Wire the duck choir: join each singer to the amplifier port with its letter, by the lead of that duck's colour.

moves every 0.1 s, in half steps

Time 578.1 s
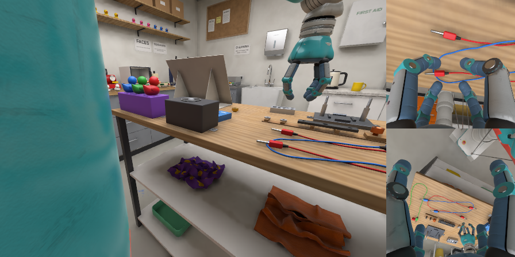C520 R568437239499600500447500585126t500427623i572500623m500572623r428500623e569404169 L567508342500600500596500527040t500527623i527500623m500473623r473500623e498440339

L440420460
L438422458
L438424458e438448496
L438422458
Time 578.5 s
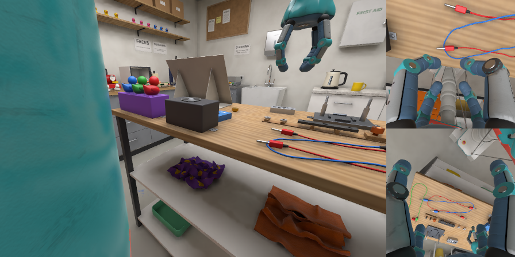C520 R568437239499600500447500585126t500427623i572500623m500572623r428500623e569404169 L554492333500600501596500527040t500527623i527500623m500473623r473500623e484428340

L438422458
L438424458
L440426460
L444430462
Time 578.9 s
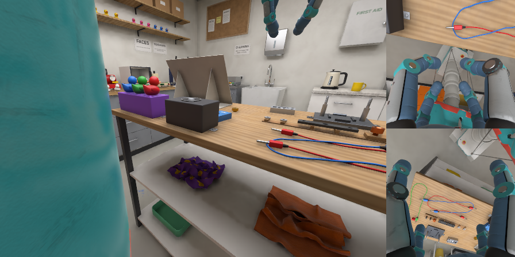C520 R568437239499600500447500585126t500427623i572500623m500572623r428500623e569404169 L541476325500600501596500527040t500527623i527500623m500473623r473500623e471420339

L454444470
L468460478
L484478490
L494492496
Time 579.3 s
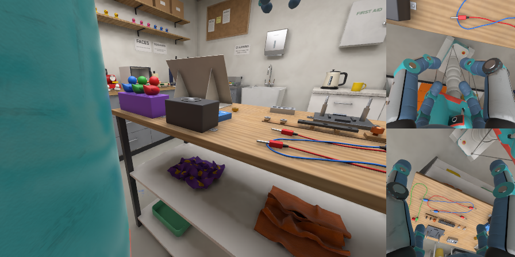C520 R568437239499600500447500585126t500427623i572500623m500572623r428500623e569404169 L535470321500600500596500528040t500527623i527500623m500473623r473500623e464418338

hold
hold
E498500
E486499
E462499
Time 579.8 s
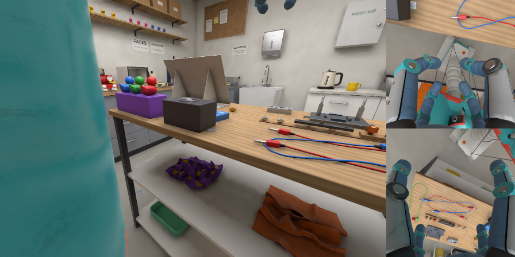C520 R567437240499600500446500584126t500427623i572500623m500572623r428500623e569404170 L533470322500600500596500529040t500527623i527500623m500473623r473500623e463418337

E431498
E400497
E373497
E354497
